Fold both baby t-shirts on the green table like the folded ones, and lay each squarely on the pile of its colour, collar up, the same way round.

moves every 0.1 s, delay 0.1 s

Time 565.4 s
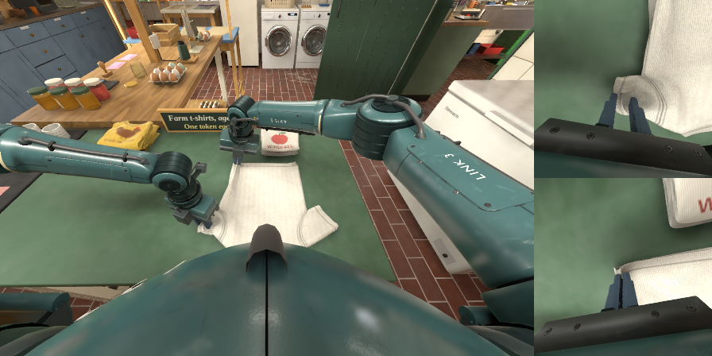C550 R477610358480597517598520501002e551541310 L460616302500600500593500462022e392530289 E500550

hold
L500502500500499500496
hold
L500502500
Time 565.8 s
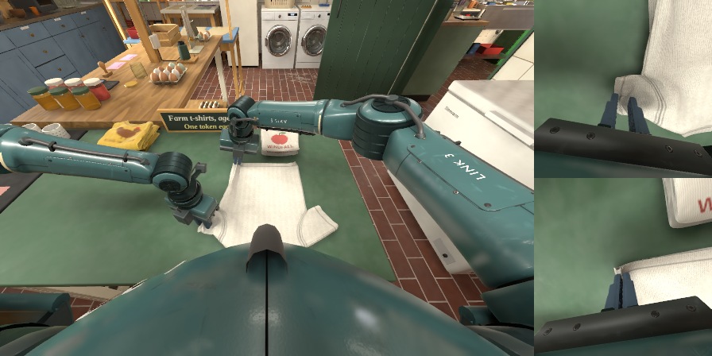C550 R477610358480597517598520501002e551541310 L460616302501600500593499463018e392531289 E500550

L500502500
L500502500500500501495
hold
L500502500500500500497
hold
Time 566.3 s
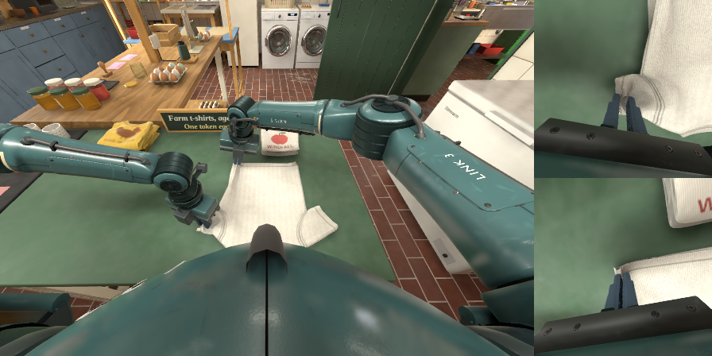C550 R477610358480597517598520501002e551541310 L460616302500600500593500463011e392531289 E500550

L500502499500500500497
L501502499
hold
hold
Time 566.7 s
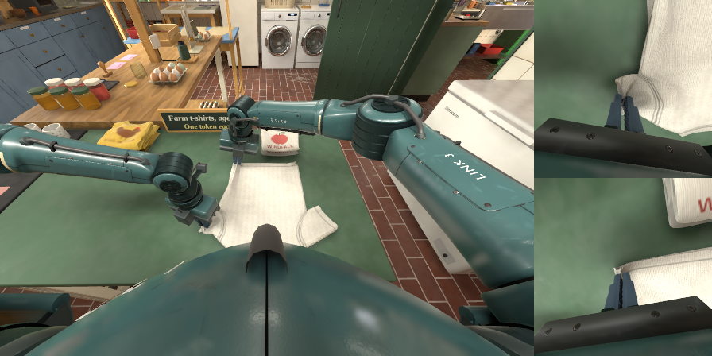C550 R477610358480597517598520501002e551541310 L460616302500600500593500463007e392531289 E500550

L501503499
hold
L501502499
hold
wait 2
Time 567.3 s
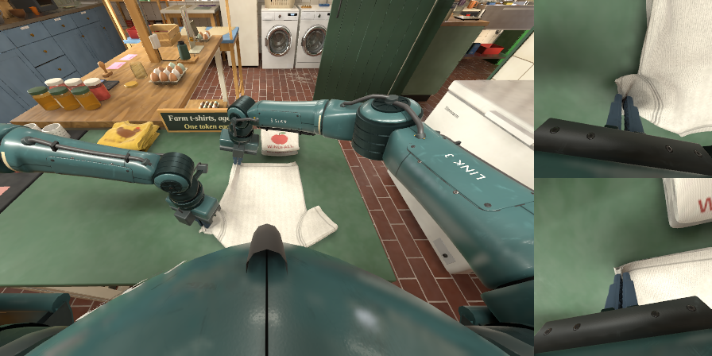C550 R477610358480597517598520501002e551541310 L461616302500600500593500463006e393531290 E500550

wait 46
L500499500500501500500
L500495500500503500500
L499491501500504500495
L498488503500506500500
L496489506500509500500
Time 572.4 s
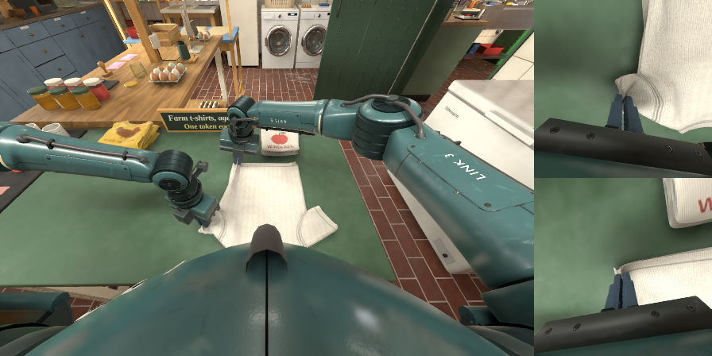C550 R477610358480597517598520501002e551541310 L460613302500600500591500459004e392529289 E500550

L495491508500510500500
L495494508500509500500
L496497506500506500500
L497499504500503500500
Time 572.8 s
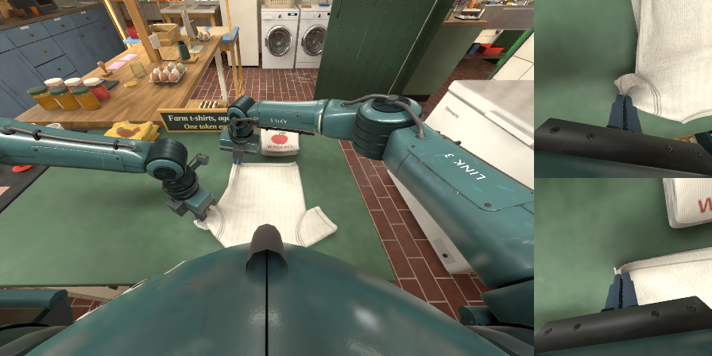C550 R477610358480597517598520501002e551541310 L459610305500600500585500447003e390527287 E500550

hold
L500500500
hold
hold
hold
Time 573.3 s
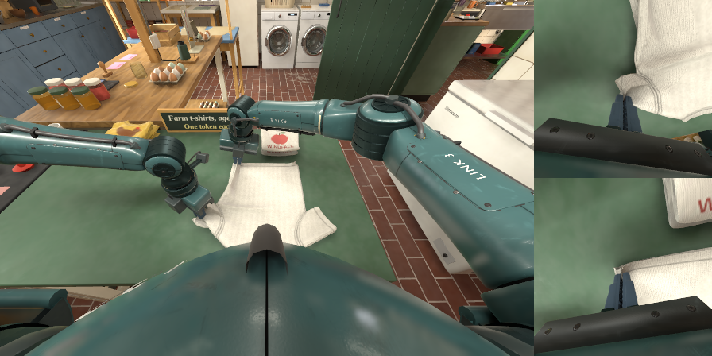C550 R477610358480597517598520501002e551541310 L458609306500600500584500446003e390527287 E500550

L502500498
L504500495500499500500
L507501493500497500500
L508502491499496500500
L508502490499495500500
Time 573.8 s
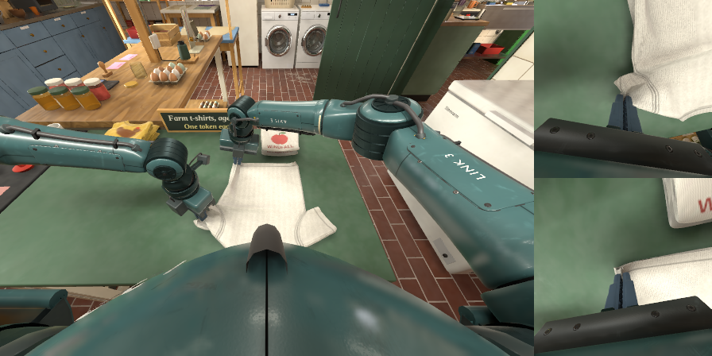C550 R477610358480597517598520501002e551541310 L460610304500600500586500448003e392528289 E500550

L507502489500494500500
L506503491500495500500
L505503494500497500500
L502501497
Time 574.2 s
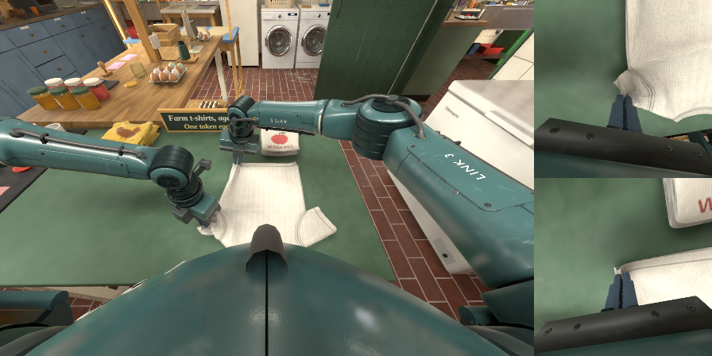C550 R477610358480597517598520501002e551541310 L463611300500600499589500455003e393529290 E500550

L500500499500499500500
L500500500
hold
L501499500e501496501
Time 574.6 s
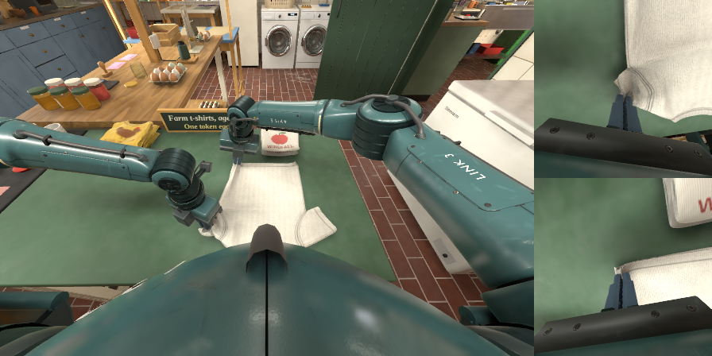C550 R477610358480597517598520501002e551541310 L463611299500600500590500456003e394529290 E500550

R501499500 L503497500500497501500
R502499500500499502500 L506494500499494502500
R503498500499499503500 L511492500499491503500
R504497500498500504500 L515489501498489503500
